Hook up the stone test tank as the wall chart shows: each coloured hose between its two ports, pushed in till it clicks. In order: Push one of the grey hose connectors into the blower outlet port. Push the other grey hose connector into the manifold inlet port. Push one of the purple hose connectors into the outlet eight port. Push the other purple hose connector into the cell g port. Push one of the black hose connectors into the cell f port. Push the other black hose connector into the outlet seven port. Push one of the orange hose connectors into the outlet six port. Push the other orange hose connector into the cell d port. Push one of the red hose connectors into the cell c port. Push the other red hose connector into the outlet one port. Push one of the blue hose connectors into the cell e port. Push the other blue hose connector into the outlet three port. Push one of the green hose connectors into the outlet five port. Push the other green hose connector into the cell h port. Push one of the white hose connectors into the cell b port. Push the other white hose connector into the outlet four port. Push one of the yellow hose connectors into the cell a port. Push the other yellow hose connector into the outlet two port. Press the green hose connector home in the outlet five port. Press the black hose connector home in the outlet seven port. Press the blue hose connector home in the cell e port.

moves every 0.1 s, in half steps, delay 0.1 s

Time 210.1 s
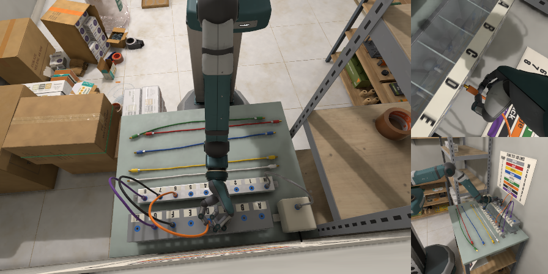C564 R495671259441526424579499439000t517537606i520553607m506544563e503584371

R501506502
hold
hold
hold
R500506506
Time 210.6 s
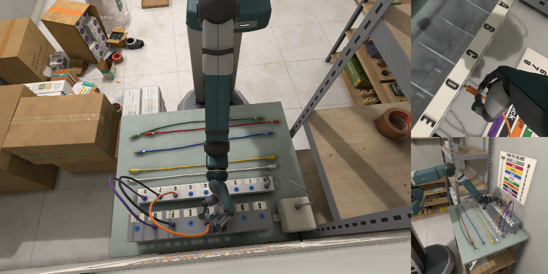C564 R495671259441526424579499439000t517537606i520553607m506544563e503585371

R501504510
R501506512
R501506510
R499506511
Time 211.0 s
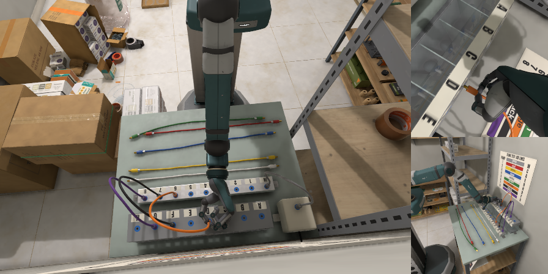C564 R496671261441526424579499439000t517537606i520553607m506544563e503583371

R499506511
R500510508
R499516504
R499520504
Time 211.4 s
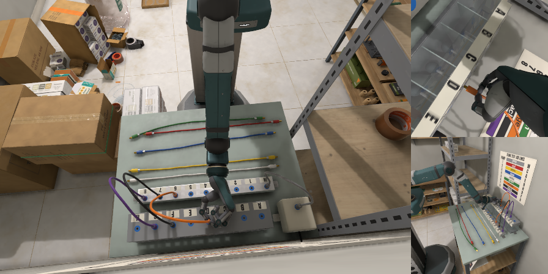C564 R496671262441526423579499439000t517537606i520553607m506544563e503583371

R499520504
R500522506
R500526506
R497528505
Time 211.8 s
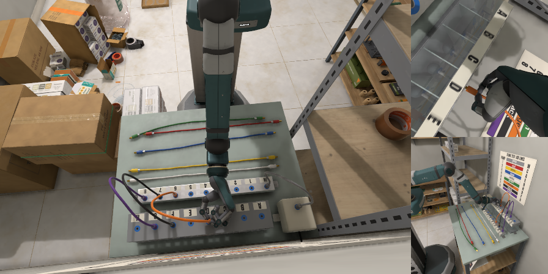C564 R496672262441525423579499439000t517537606i520553607m506544563e503584371

R499526504502500501500
R500524506
hold
R499524504
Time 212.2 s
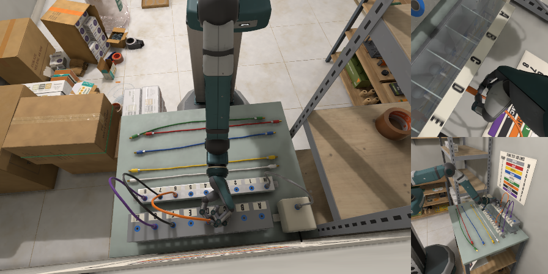C564 R496673263441525423579499439000t517537606i520553607m506544563e503585371

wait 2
R499516504t502511494i501490494
R499510504t501505497i500497497m500500504
R499502502t501497500i499506500m500499509
R498498501t501495501i499509501m500500508
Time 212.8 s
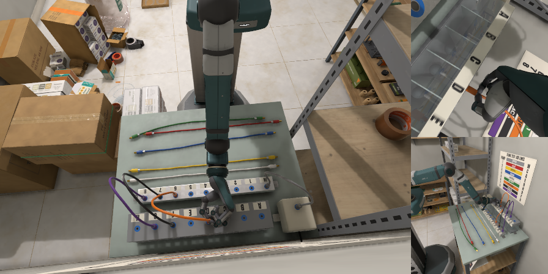C564 R496673263441526423579499439000t517537606i520554607m506544565e503584371

R498496501t500494501i498508500m500500506
R496494501m500500504
Rt500499500i499501500
Rm500500501
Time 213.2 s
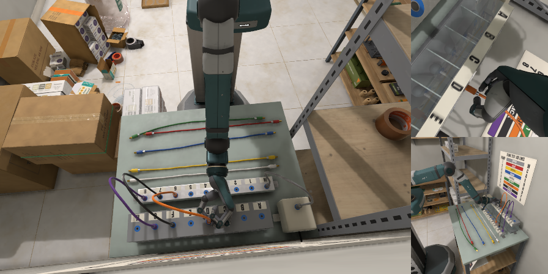C564 R495672263441526424579500439007t517531607i518563608m506543574e503583371

hold
R498500501
hold
R502498506t500499500i500501500
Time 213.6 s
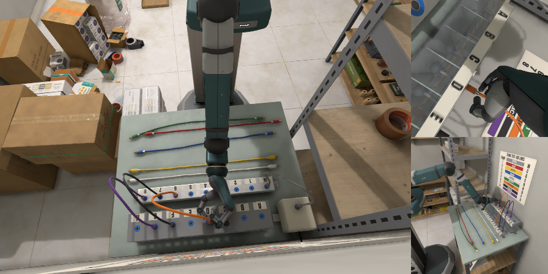C564 R495672263441526424579500439007t518531607i518563608m506543574e503583371

R512494519500498500500
R516488535
R506484548
R494484558
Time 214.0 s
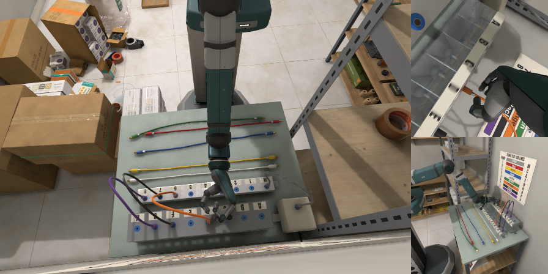C564 R498670270442526423580500440008t518531607i518564608m506543574e504577373

R487486564500502500500
R489488568
R492490571502502499500
R493490575504500501500
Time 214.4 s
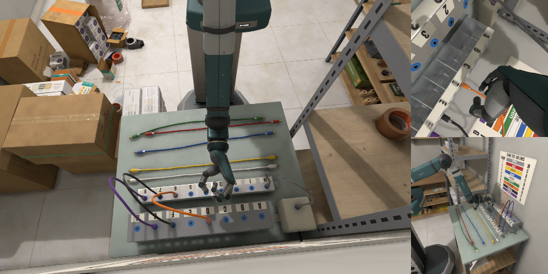C564 R496668282441526423579500439008t518531607i518564608m506543574e503571375

R496490578504500501500
R500492579
R502494579504500501500
R506496579507500496500
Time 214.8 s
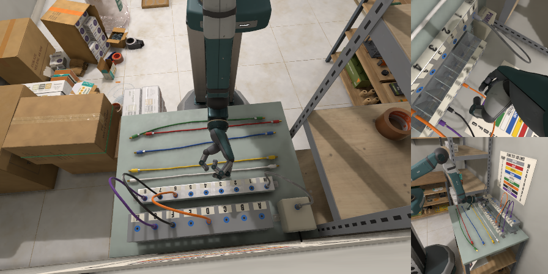C564 R497666299441528424579501439008t518531607i518564608m506543574e503563379

R516496583509502481500
R528500583513504467500
R540506580519506457500
R552510577521506452500
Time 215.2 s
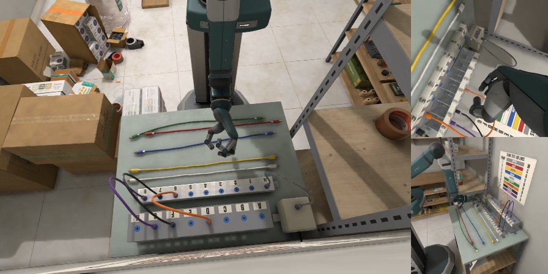C564 R502666317446544428578493438008t518531607i518564608m506543574e505555384

R563514573520504455500
R569514565521504456500
R563512552523508456500
R557512546526512453500
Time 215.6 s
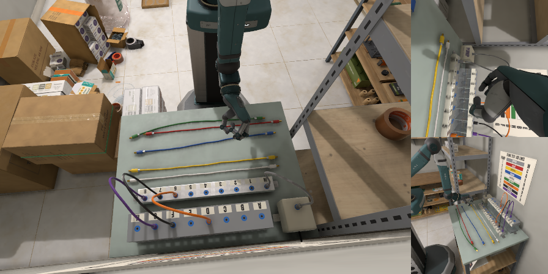C564 R516670332462569438570478433008t518531607i518564608m506543574e511549389

R558512543530516452500
R564514548532516453500
R571512552533516455500
R578514554533516455500
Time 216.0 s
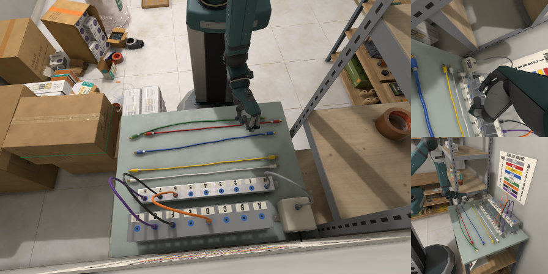C564 R531674344487591461551472418008t518531607i518564608m506543574e518544395

R581516556535518456500
R581518556536520460500
R573518552537522462500
R563520544534524467500
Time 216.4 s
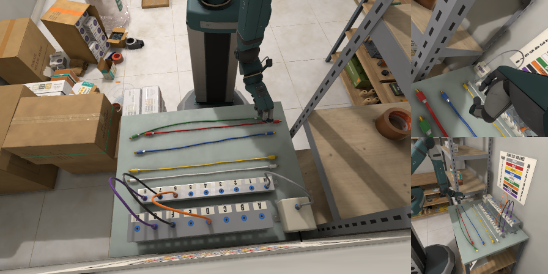C564 R546677355509598483533481408008t518531607i518564608m506543574e524543398

R552526537531522472500
R545536533524516481500
R539552526514504490500
R531564520503494497500
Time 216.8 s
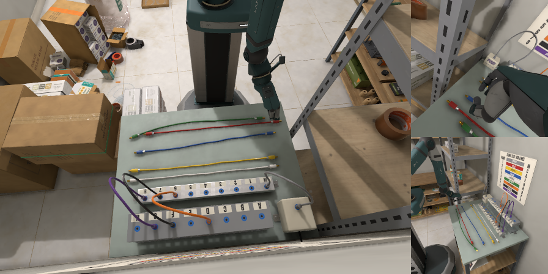C564 R557684363525597500517495402008t518531607i518564608m506543574e531546398

R518574513500494500500
R508566506
R502536501
hold
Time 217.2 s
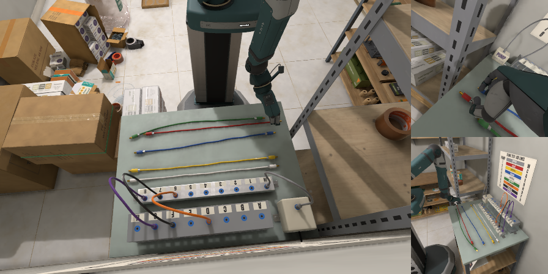C564 R561698365526597501520496402008t518531607i518564608m506543574e539561390

hold
hold
R500500500
hold
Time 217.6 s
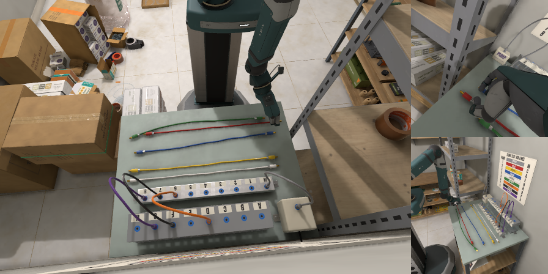C564 R561698365526597501520496402008t518531607i518564608m506543574e539561390

hold
R502516499499502498500
R504532501501502498500
R502536501501502498500
R502530499
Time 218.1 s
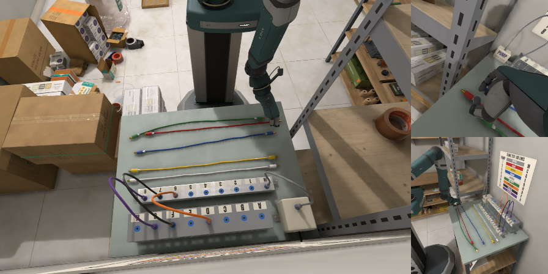C564 R561701365527596501519496402008t518531607i518564608m506543574e540564388

R500526500
R500524500
R500514500
hold
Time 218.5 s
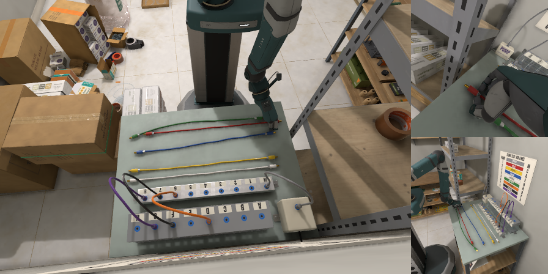C564 R562707365527596501519496402008t518531607i518564608m506543574e542571386

hold
Rt499503501i500496500
Rt500504501i501495500
Ri501495500
